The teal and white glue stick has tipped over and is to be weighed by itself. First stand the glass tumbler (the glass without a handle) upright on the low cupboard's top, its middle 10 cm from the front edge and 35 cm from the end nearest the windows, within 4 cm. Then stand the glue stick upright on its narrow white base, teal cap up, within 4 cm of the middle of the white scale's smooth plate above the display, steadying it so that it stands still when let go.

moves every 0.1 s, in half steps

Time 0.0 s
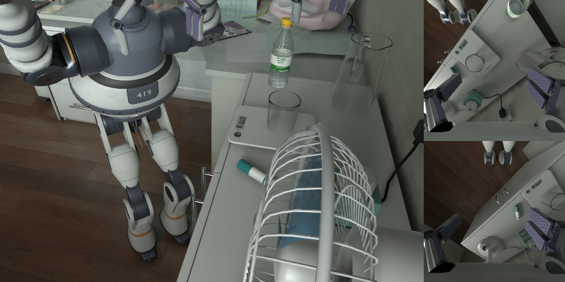C541 R475560383500600500585500553120e413530379 L556566435500600500585500553120e492530434

hold
R505504503499496498500
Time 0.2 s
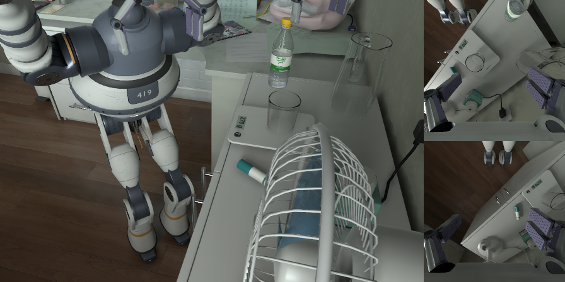C541 R475560383500600500585500553120e413530379 L556566435500600500585500553120e492530434

R513510508498492494500
R528520514497484491500
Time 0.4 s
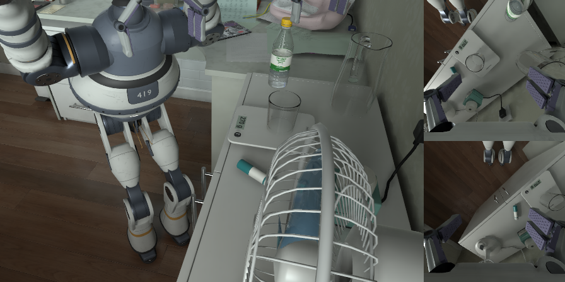C541 R477561384502600499583499556120e413531379 L556566435500600500585500553120e492530434

R540528520496476487500
R549534526494470483500
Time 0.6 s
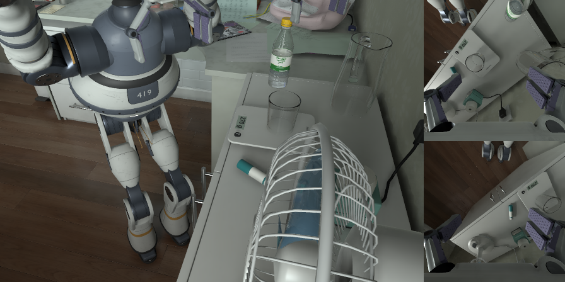C541 R481565386507600498577496563120e414531378 L556566435500600500585500553120e492530434

R554538530494468481500
R557540532493466479500e516516486
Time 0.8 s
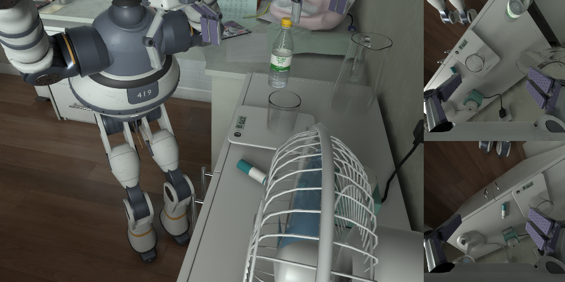C541 R486569389513599496569493572120e415532378 L556566435500600500585500553120e492530434

R559540531493464479500e523528475
R559540531493464479500e527534474
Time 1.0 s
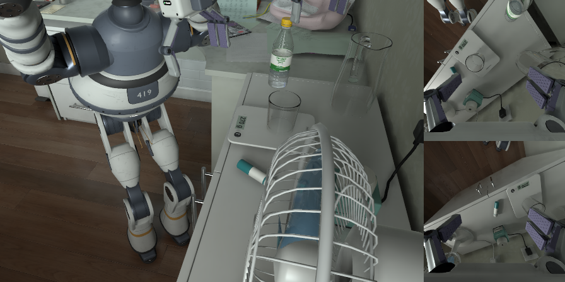C541 R492572392520598496559491580120e418534376 L556566435500600500585500553120e492530434

R559540531493466479500e525530479
R559542533493466479500
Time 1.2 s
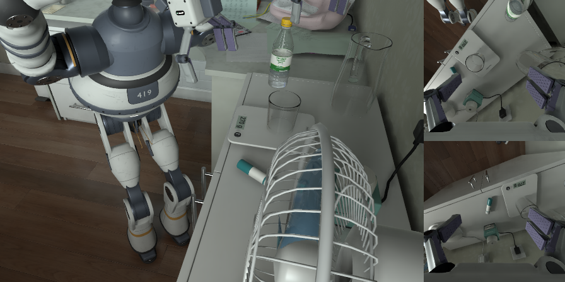C541 R498577395527596496549490587120e421537374 L556566435500600500585500553120e492530434

R558540534493464479500
R557540532495464478500
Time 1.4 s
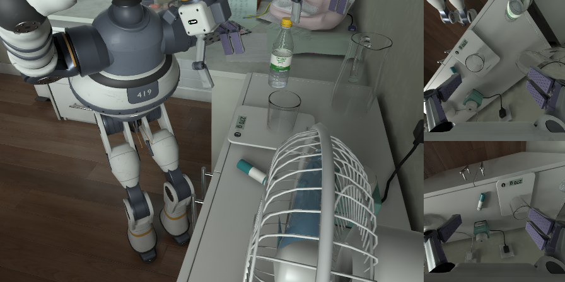C541 R504581398534594498537489592120e423539373 L556566435500600500585500553120e492530434

R559540531495464478500
R559542531493464479500e525532487
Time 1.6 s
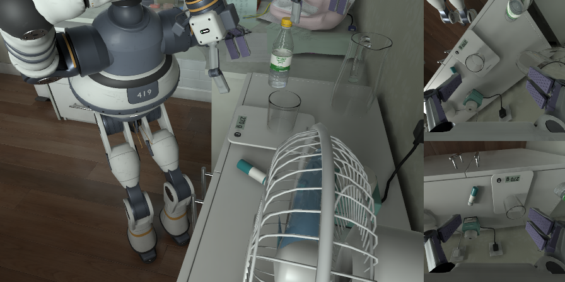C541 R510585401540592500525489596120e426542372 L556566435500600500585500553120e492530434

R557540532493466479500e528534489
R558540534492466477500
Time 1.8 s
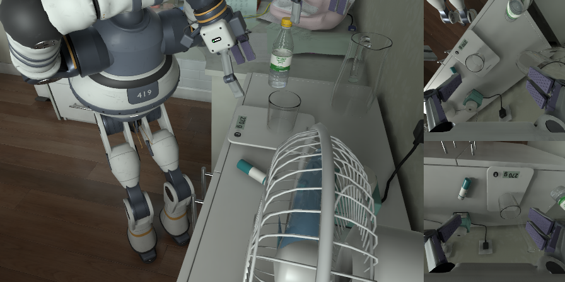C541 R515589405546589503513490599120e429545372 L556566435500600500585500553120e492530434

R557540532492466477500
R557540532493464479500
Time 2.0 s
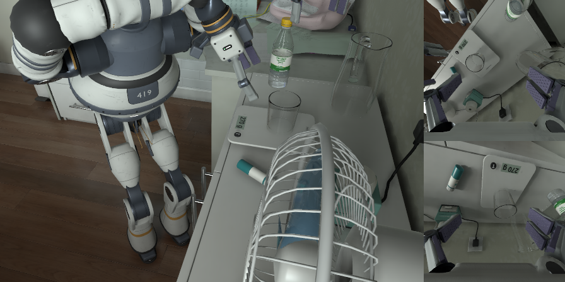C541 R520592407550586505503492600120e432548371 L556566435500600500585500553120e492530434

R557540532495464478500
R554538530495466478500
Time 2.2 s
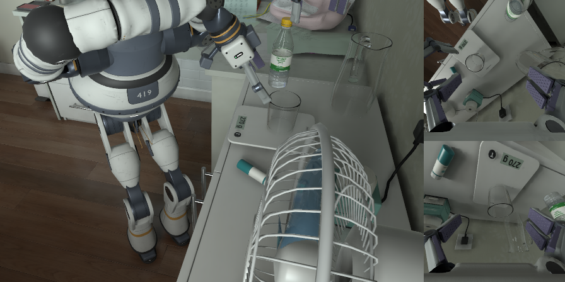C541 R527597411556582512487495599120e435551371 L556566435500600500585500553120e492530434

R551536527494470481500
R541528522495476485500
